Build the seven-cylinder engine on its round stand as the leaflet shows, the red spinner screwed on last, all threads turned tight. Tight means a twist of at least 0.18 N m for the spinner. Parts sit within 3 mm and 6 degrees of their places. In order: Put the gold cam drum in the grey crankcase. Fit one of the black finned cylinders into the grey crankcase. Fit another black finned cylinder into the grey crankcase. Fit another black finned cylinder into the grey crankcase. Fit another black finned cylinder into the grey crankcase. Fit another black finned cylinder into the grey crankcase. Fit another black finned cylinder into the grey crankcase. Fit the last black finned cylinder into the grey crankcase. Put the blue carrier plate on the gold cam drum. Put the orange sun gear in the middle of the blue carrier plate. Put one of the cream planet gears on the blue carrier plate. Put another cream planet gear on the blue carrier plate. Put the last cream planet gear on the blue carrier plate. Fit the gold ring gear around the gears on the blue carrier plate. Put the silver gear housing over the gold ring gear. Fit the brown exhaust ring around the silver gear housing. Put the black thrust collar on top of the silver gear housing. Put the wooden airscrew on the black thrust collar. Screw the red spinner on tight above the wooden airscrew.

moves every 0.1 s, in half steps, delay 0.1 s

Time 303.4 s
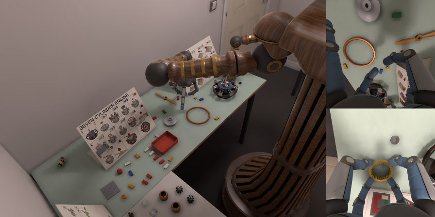C545 R609786623500600500401500483068t500457678i545500678m500545678r457500678e710694608 L515763545500600500402500521026t500523663i646500658m500477663r354500657e482652454

R484430459500486500500e485468519
R472422435500478500500
R466418420500470500500
R461420411498466499500
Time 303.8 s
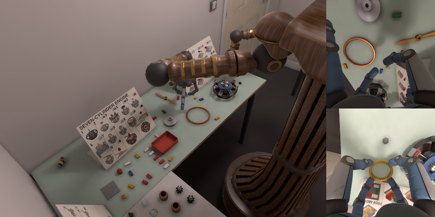C545 R605771614499600501404500472068t500457678i545500678m500545678r457500678e709688611 L515763545500600500402500521026t500523663i646500658m500477663r354500657e482652454

R459422409498464499500e441464520
R461428411498466499500e438464517
R464434416498470499500e437470512
R466446423497474500500e441478507
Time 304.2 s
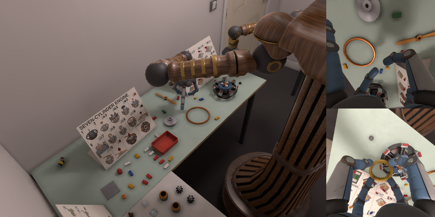C545 R596754595500600501415500448068t500457678i545500678m500545678r457500678e698680615 L515763544500600500402500521026t500523663i646500658m500477663r354500657e482652454

R472462432497480500500
R480488448500488500500
R488512467500492500500
R495522483
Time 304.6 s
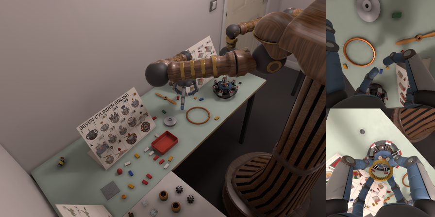C545 R589746580500600501423500436068t500457678i545500678m500545678r457500678e687677616 L515763544500600500402500521026t500523663i646500658m500477663r354500657e482652454

R501518496
R504510498
R504504498
hold
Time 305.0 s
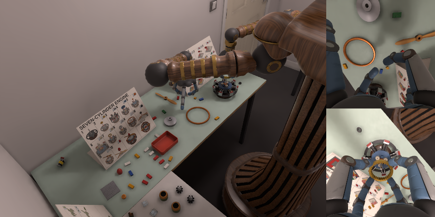C545 R588750578500600500425500434068t500457678i545500678m500545678r457500678e686679615 L515763545500600500402500521026t500523663i646500658m500477663r354500657e482652454

R501500498
hold
hold
R503504500
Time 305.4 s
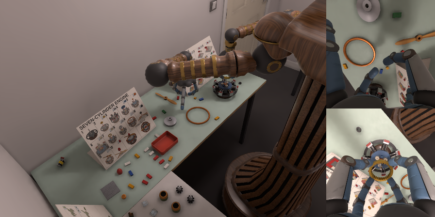C545 R588751578500600500425500434068t500457678i545500678m500545678r457500678e685679615 L515763544500600500402500521026t500523663i646500658m500477663r354500657e482652454

R500510500499500502500
R500514500
R503516500
R503522500
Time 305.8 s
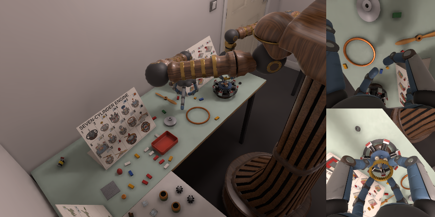C545 R587753578499600499425499434068t500457678i545500678m500545678r457500678e686681615 L515763544500600500402500521026t500523663i646500658m500477663r354500657e482652454

R503528500
R501536498
R501538498
R503536500e499512494
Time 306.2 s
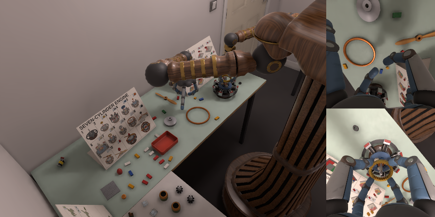C545 R587759578499600499425499434068t500457678i545500678m500545678r457500678e686684613 L515763544500600500402500521026t500523663i646500658m500477663r354500657e482652454

R504530498
R504524498
R503520500
R503518500
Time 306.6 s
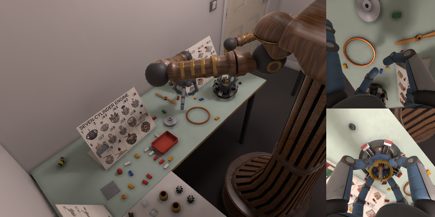C545 R587766578499600500425499434068t500457678i545500678m500545678r457500678e686687612 L515763544500600500402500521026t500523663i646500658m500477663r354500657e482652454

R503518500
R503514500
R503508500
R501504498
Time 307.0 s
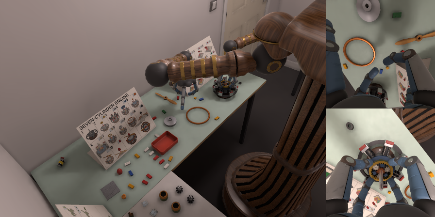C545 R587771578499600500425499434068t500457678i545500678m500545678r457500678e686689611 L515763544500600500402500521026t500523663i646500658m500477663r354500657e482652454

hold
hold
hold
Rt500504499i495500498m500494498r505500499
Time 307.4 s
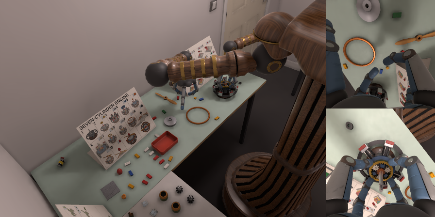C545 R587771578499600500425499434068t500457678i545500678m500545678r457500678e686689611 L515763544500600500402500521026t500523663i646500658m500477663r354500657e482652454

Rt500501500i499500500m500499500r501500500
Rt500499500i501500500m500501500r499500500
Rt500498500i502500500m500502500r498500500
Rt500497500i502500500m500502500r498500500
Rt500497500i503500500m500503500r497500500
Rt500495500i506500500m500504500r494500500
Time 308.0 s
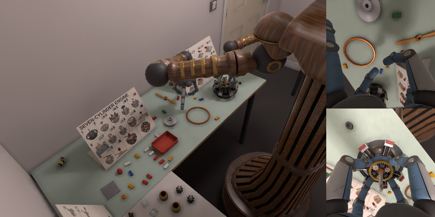C545 R587771578499600500425499434073t500455678i547500678m500547678r455500678e686689611 L515763544500600500402500521026t500523663i646500658m500477663r354500657e482652454

Rt500495500i507500500r492500500
Ri507500501
Ri502500501r498500501
Ri499500501
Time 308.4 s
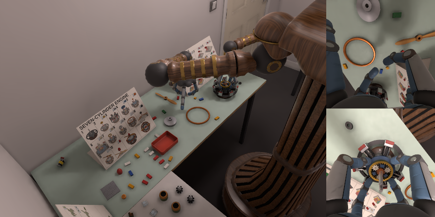C545 R587771578499600500425499434082t500449678i553500678m500551678r448500678e686689611 L515763544500600500402500521026t500523663i646500658m500477663r354500657e482652454

hold
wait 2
Lt500504503i498500501m500496503r501500501
Lt500522514i490500508m500478513r510500508
Lt500549520i478500515m500453519r522500516
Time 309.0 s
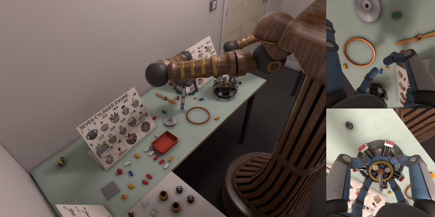C545 R587771578499600500425499434083t500449678i552500679m500551678r448500679e686689611 L515763544500600500402500521030t500525664i644500659m500476664r355500658e482652454

Lt500569515i470500518m500431515r531500519
Lt500563503i473500514m500437504r527500514
Lt500541496
Lm500477496
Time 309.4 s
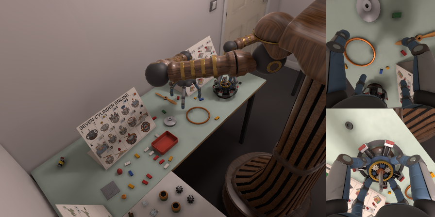C545 R587771578499600500425499434083t500449678i552500679m500551678r448500679e686689611 L515763544500600500402500521174t500599682i614500677m500405682r386500677e482652454

hold
Lr501500501
hold
R503488500 L501498496t500491500i493500501m500506500r507500501
